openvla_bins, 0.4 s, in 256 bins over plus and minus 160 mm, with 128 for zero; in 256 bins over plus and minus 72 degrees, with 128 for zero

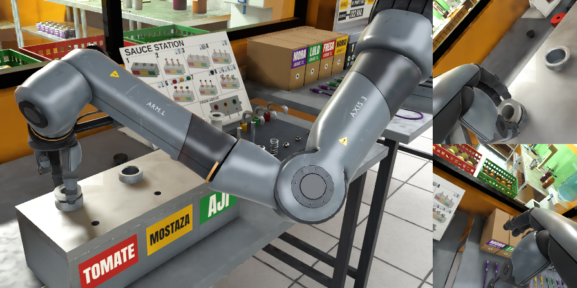R 345 -502 1258, -2 91 42, -49 -38 79, 96, tips 17 -13 122, 29 106 123, 6 107 125, -18 107 121. L -252 73 737, -3 91 42, 46 39 -80, 37, tips 17 -19 123, 26 -72 125, 6 -71 125, -14 -43 57. Base. Camera 543, 3 -90 -43

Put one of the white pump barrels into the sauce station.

128 128 128 128 128 128 255 128 128 128 128 128 128 128 128 128 128 128 128 127 129 129 128 128 128 59 128 133 129 128 127 128 128 126 129 128 128 128 128 128 128
